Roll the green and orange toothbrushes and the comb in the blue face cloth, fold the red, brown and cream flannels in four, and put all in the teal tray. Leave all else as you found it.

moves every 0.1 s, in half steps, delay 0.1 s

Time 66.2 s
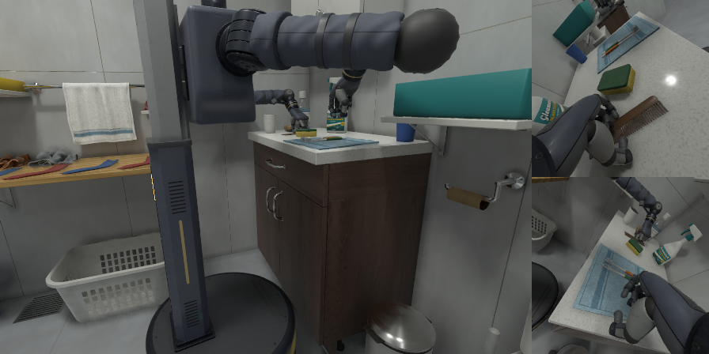C515 R558515464500600500484500599014t517526606i517567608m506543574r490540566l479539559e564480362 L541539588500600500448500585021t517479606i517429608m506457574r490460566l479461559e457491587

Ll501500497
Lt500496500i501505499m500500497r500500497l501500497
Lm500500497r500500497l501499498
Lm500500497r500500497l500500498
Lm500500497r500500497l500500498
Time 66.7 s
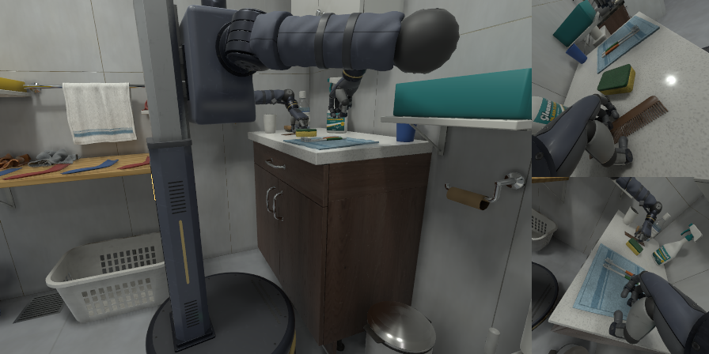C515 R558515464500600500484500599014t517526606i517567608m506543574r490540566l479539559e564480362 L541538588500600500448500585021t517479607i517429608m506457570r490460561l479460556e457491587

hold
Lt500496499m500500497r500499498l500499498
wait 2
L500500500m500499499r499499499l500499499
L500498500
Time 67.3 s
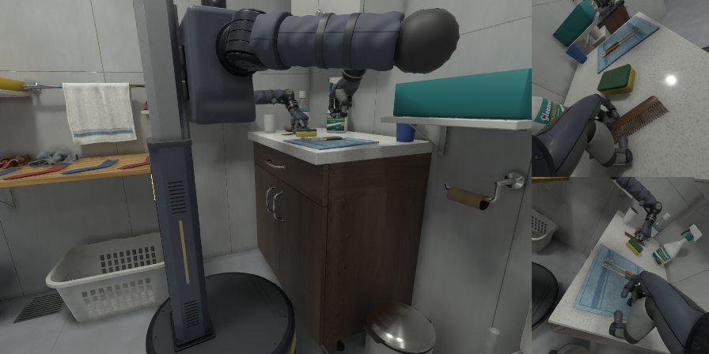C515 R558515464500600500484500599014t517526606i517567608m506543574r490540566l479539559e564480362 L541538588500600500448500585021t517479607i517429608m506456565r490459558l478459552e457491587

L500494500
L500488500
L498484499
L498482499
L500482500
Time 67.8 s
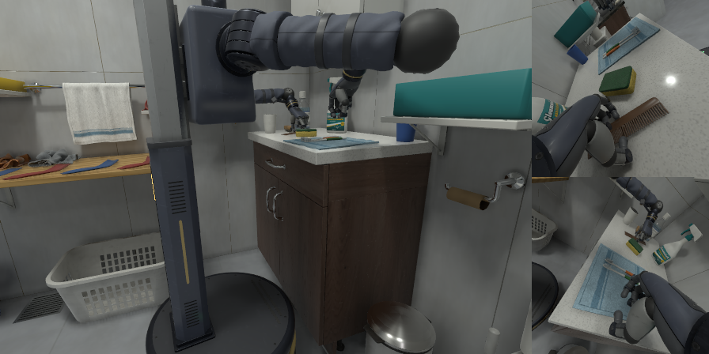C515 R558515464500600500484500599014t517526606i517567608m506543574r490540566l479539559e564480362 L540536588500600500448500585021t517479607i517429608m506456565r490459558l478459552e457490587

L502482501
L500484500
L500486500
L500490500
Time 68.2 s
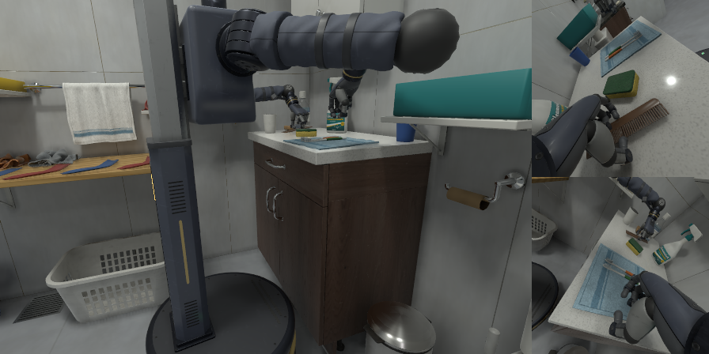C515 R558515464500600500484500599014t517526606i517567608m506543574r490540566l479539559e564480362 L541532588500600500448500585021t517479607i517429608m506456565r490459558l478459552e457489587

hold
L500498500
hold
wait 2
L501496498
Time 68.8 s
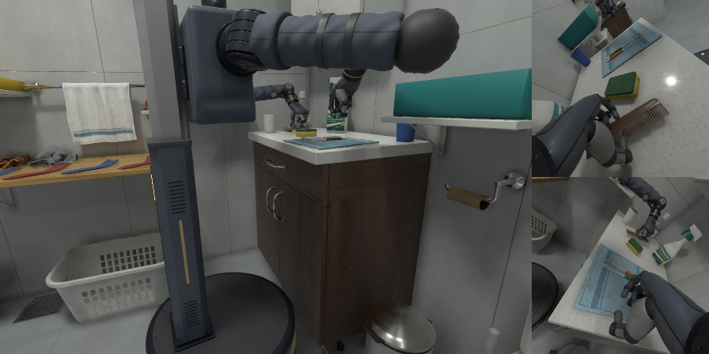C515 R558515464500600500484500599014t517526606i517567608m506543574r490540566l479539559e564480362 L541531588500600500448500585021t517479607i517429608m506456565r490459558l478459552e457488587

L500490497
L501480496499502502500
L502472494498502503500
L505468486496502505500
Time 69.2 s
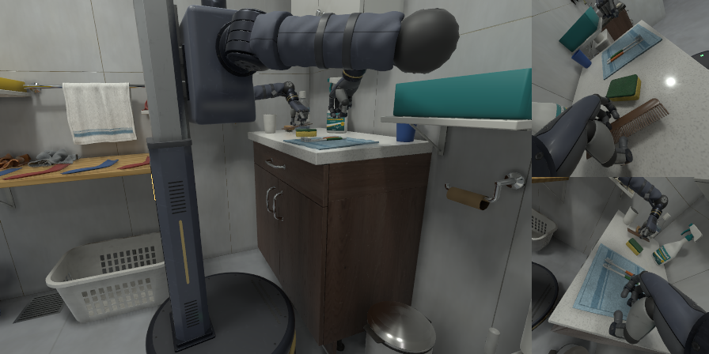C515 R558515464500600500484500599014t517526606i517567608m506543574r490540566l479539559e564480362 L541527587499600499449500586021t517479607i517429608m506456565r490459558l478459552e458487588

L505466479497502508500
L507470466498504506500
L508478454496504505500
L511486447496504505500
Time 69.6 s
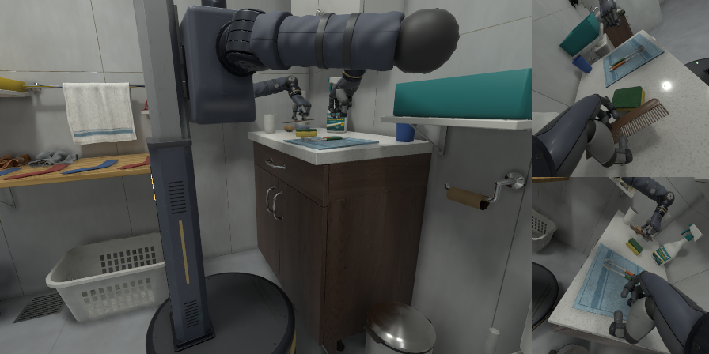C515 R558515464500600500484500599014t517526606i517567608m506543574r490540566l479539559e564480362 L542521580495600497451500587021t517479607i517429608m506456565r490459558l478459552e461486587

L513492441498506503500
L513496438498506503500e517500497
L512498439498506503500
L512496439498506503500
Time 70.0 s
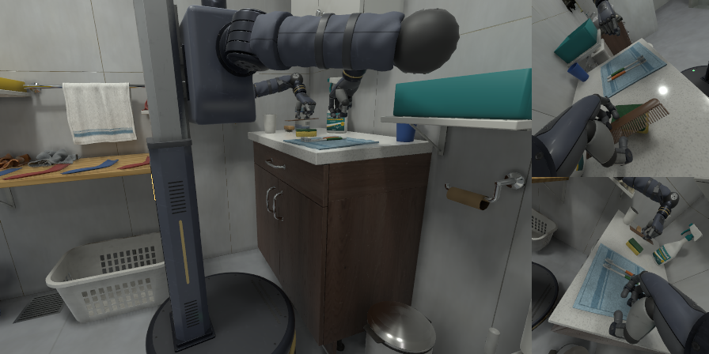C515 R558515464500600500484500599014t517526606i517567608m506543574r490540566l479539559e564480362 L545520565491600496455500589021t517479607i517429608m506456565r490459558l478459552e465487587

L513496438498506503500
L514496439498506503500
L514496439498506503500
L512498439498504503500
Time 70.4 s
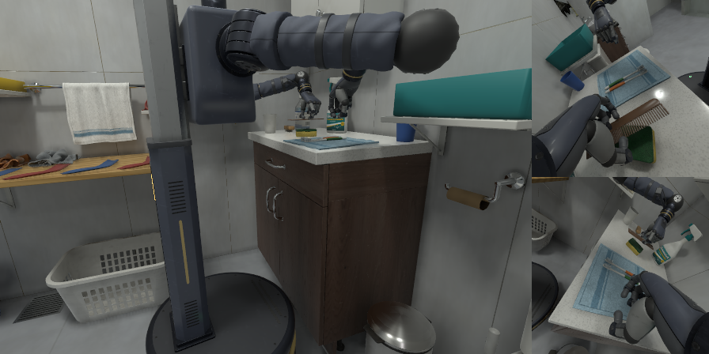C515 R558515464500600500484500599014t517526606i517567608m506543574r490540566l479539559e564480362 L548519551488599495459500591021t517479607i517429608m506456565r490459558l478459552e471488585

L510500438498504503500
L510504438498504503500
L512508439499506502500e528502488
L512510439499506502500
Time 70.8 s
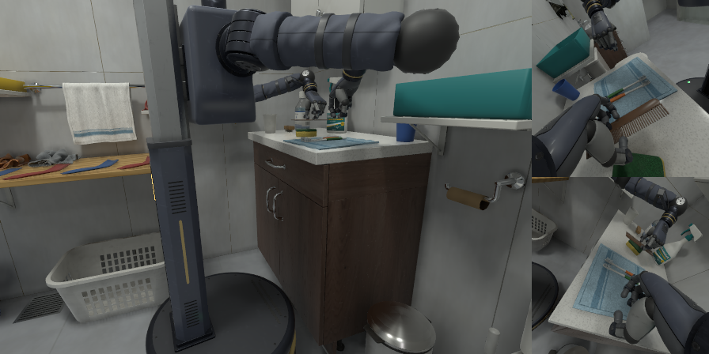C515 R558515464500600500484500599014t517526606i517567608m506543574r490540566l479539559e564480362 L551520538486599494463500593021t517479607i517429608m506456565r490459558l478459552e476490582

L512508439498504503500
L510510438499504504500
L510510438499504502500
L510510438499504502500
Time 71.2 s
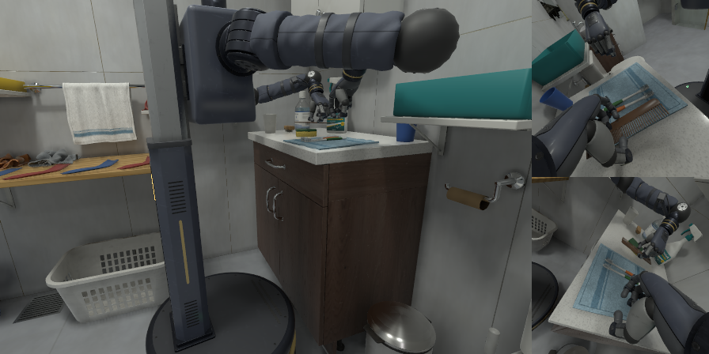C515 R558515464500600500484500599014t517526606i517567608m506543574r490540566l479539559e564480362 L553522524483598494466500594021t517479607i517429608m506456565r490459558l478459552e483492578

L510510438499504502500
L510510441499504502500
L511514444499504502500
L509520453499504502500
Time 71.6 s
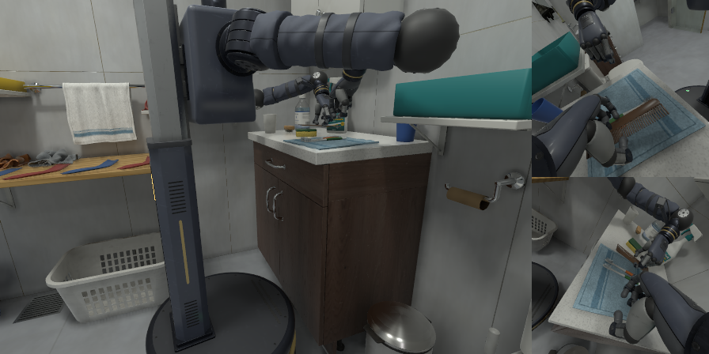C515 R558515464500600500484500599014t517526606i517567608m506543574r490540566l479539559e564480362 L555525513482598494468500595021t517479607i517429608m506456565r490459558l478459552e491495573

L507524463499504502500
L506526475499504502500
L504524484
L503518490e504500498
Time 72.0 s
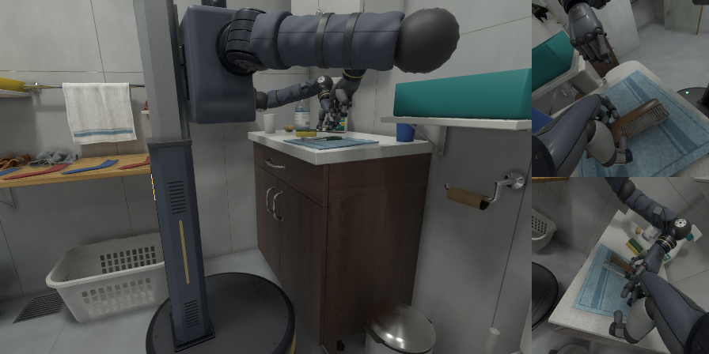C515 R558515464500600500484500599014t517526606i517567608m506543574r490540566l479539559e564480362 L557530506480598494471500596021t517479607i517429608m506456565r490459558l478459552e494498569

L499510494e503498500
L498504499
hold
hold
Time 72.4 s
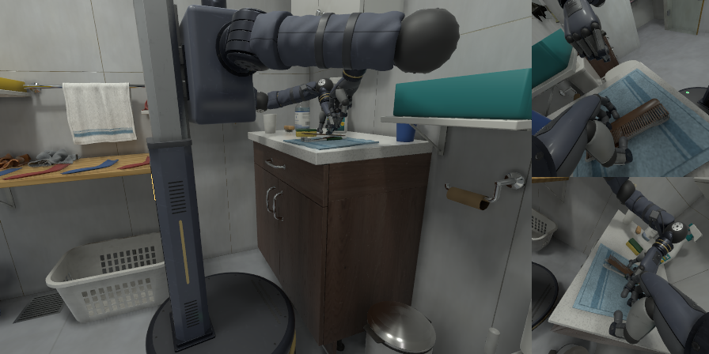C515 R558515464500600500484500599014t517526606i517567608m506543574r490540566l479539559e564480362 L557532506480598494471500596021t517479607i517429608m506456565r490459558l478459552e494498569

L500498500500502500500
Lt501496498i500504499r500499500
hold
L500500500
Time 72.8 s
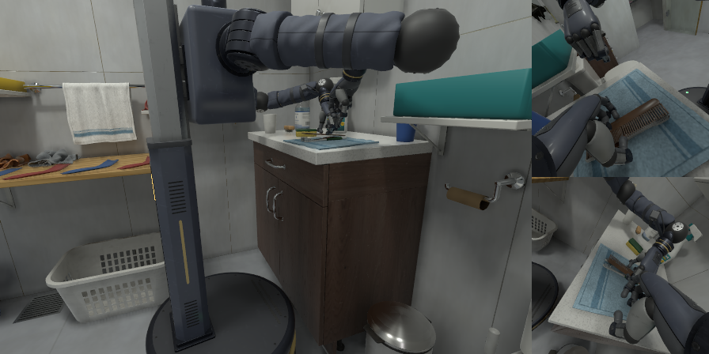C515 R558515464500600500484500599014t517526606i517567608m506543574r490540566l479539559e564480362 L557532506480598494472500596021t518479607i517429608m506456565r490458558l478459552e494497569

hold
L500502500500498500500
L500504500500496500500
L500504500500496500500
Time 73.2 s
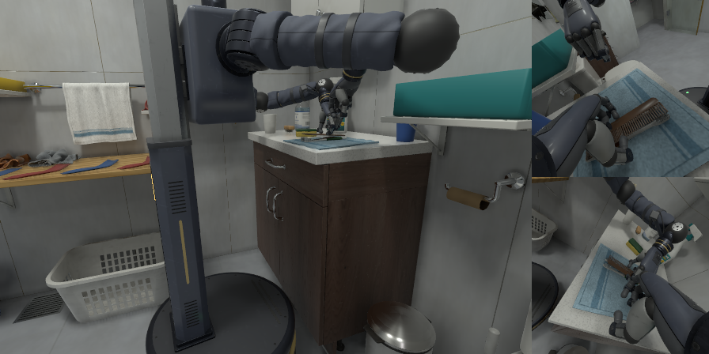C515 R558515464500600500484500599014t517526606i517567608m506543574r490540566l479539559e564480362 L557532506480598493470500595021t518478606i517429608m506456565r490458558l478459552e494498569

L502506501500496500500
L502508501500494500500
L502506501
L500504500501496498500
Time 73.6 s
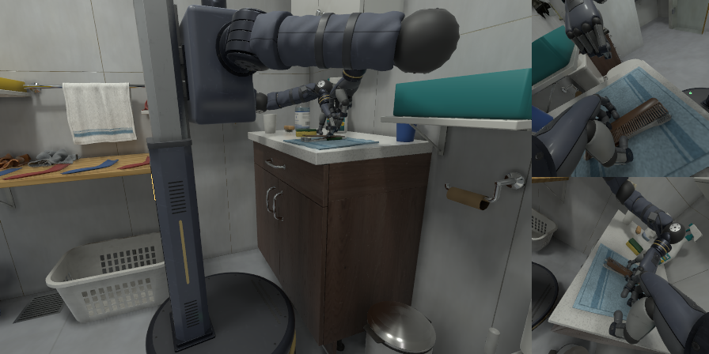C515 R558515464500600500484500599014t517526606i517567608m506543574r490540566l479539559e564480362 L557533506480598493467500594021t518478606i517429608m506456565r490458558l478459552e493498570

L501504498
L500502500500498500500
hold
hold
